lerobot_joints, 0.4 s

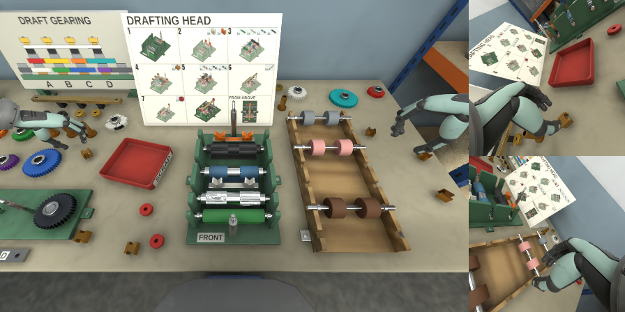R joints 12 87 28 131 119 -93 50, 415 -318 193, -1 0 -100, 92 39 -1, 31, tips 12 17 105, 18 61 105, 3 61 105. L joints 104 99 -112 91 161 -55 -57, 505 427 69, 0 0 -100, -56 83 0, 30, tips 12 -18 104, 17 -61 105, 3 -61 105. Torso joints 160. Base. Head 0 42. Camera 197 0 460, 56 0 -83, 0 -100 0
{"right_j1.pos": 12.4, "right_j2.pos": 87.2, "right_j3.pos": 27.8, "right_j4.pos": 130.8, "right_j5.pos": 119.1, "right_j6.pos": -93.1, "right_j7.pos": 50.1, "right_grip.pos": 39, "right_thumb_x.pos": 12.5, "right_thumb_y.pos": 17.3, "right_thumb_z.pos": 104.6, "right_index_x.pos": 17.6, "right_index_y.pos": 60.9, "right_index_z.pos": 105.4, "right_middle_x.pos": 3.4, "right_middle_y.pos": 61.3, "right_middle_z.pos": 105.2, "left_j1.pos": 103.8, "left_j2.pos": 99.5, "left_j3.pos": -112.1, "left_j4.pos": 91.1, "left_j5.pos": 160.7, "left_j6.pos": -54.8, "left_j7.pos": -57.4, "left_grip.pos": 37, "left_thumb_x.pos": 12.3, "left_thumb_y.pos": -18.1, "left_thumb_z.pos": 104.0, "left_index_x.pos": 17.3, "left_index_y.pos": -60.9, "left_index_z.pos": 105.2, "left_middle_x.pos": 2.9, "left_middle_y.pos": -60.7, "left_middle_z.pos": 104.9, "t1.pos": 159.5, "forward.pos": 0.0, "left.pos": 0.0, "turn_left.pos": 0.0, "pan.pos": 0.1, "tilt.pos": 42.0}

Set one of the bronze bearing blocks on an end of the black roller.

{"right_j1.pos": 8.1, "right_j2.pos": 81.6, "right_j3.pos": 34.3, "right_j4.pos": 127.8, "right_j5.pos": 121.5, "right_j6.pos": -97.6, "right_j7.pos": 43.4, "right_grip.pos": 39, "right_thumb_x.pos": 12.3, "right_thumb_y.pos": 17.7, "right_thumb_z.pos": 104.7, "right_index_x.pos": 17.6, "right_index_y.pos": 60.8, "right_index_z.pos": 105.4, "right_middle_x.pos": 3.4, "right_middle_y.pos": 61.4, "right_middle_z.pos": 105.2, "left_j1.pos": 103.8, "left_j2.pos": 99.4, "left_j3.pos": -112.1, "left_j4.pos": 91.1, "left_j5.pos": 160.6, "left_j6.pos": -54.8, "left_j7.pos": -57.3, "left_grip.pos": 38, "left_thumb_x.pos": 12.4, "left_thumb_y.pos": -18.2, "left_thumb_z.pos": 104.0, "left_index_x.pos": 17.3, "left_index_y.pos": -60.2, "left_index_z.pos": 105.2, "left_middle_x.pos": 2.9, "left_middle_y.pos": -60.7, "left_middle_z.pos": 104.8, "t1.pos": 159.7, "forward.pos": -0.1, "left.pos": -0.1, "turn_left.pos": 0.0, "pan.pos": 0.0, "tilt.pos": 41.9}
